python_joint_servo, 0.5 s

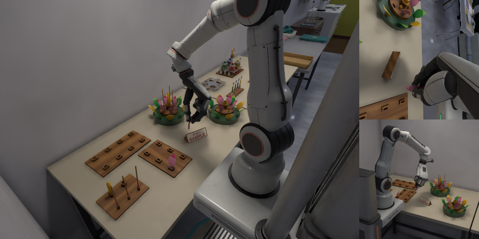R joints 16 11 115 -38 95 82, 416 -110 170, -7 48 -88, -65 -69 -32, 0, tips 22 56 176, 33 76 178, 9 74 178, -15 60 80, -31 59 73. Torso joints 551. Base. Camera -41 508 698, 53 -62 -57, -76 -65 -1
arm.servo_j([0.283, 0.197, 2.006, -0.657, 1.652, 1.427])
arm.gripper.move(0.000)
arm.move_thumb(0.022, 0.056, 0.176)
arm.move_index(0.033, 0.076, 0.178)
arm.move_middle(0.009, 0.074, 0.178)
arm.move_ring(-0.015, 0.060, 0.080)
arm.move_little(-0.031, 0.059, 0.073)
torso.move(0.551)
base.move(0.000, 0.000, 0.000)

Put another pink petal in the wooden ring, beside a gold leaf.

arm.servo_j([0.647, 0.265, 1.922, -0.633, 1.712, 1.541])
arm.move_thumb(0.022, 0.068, 0.172)
arm.move_index(0.032, 0.072, 0.176)
arm.move_middle(0.008, 0.069, 0.175)
arm.move_ring(-0.015, 0.061, 0.079)
arm.move_little(-0.030, 0.059, 0.073)
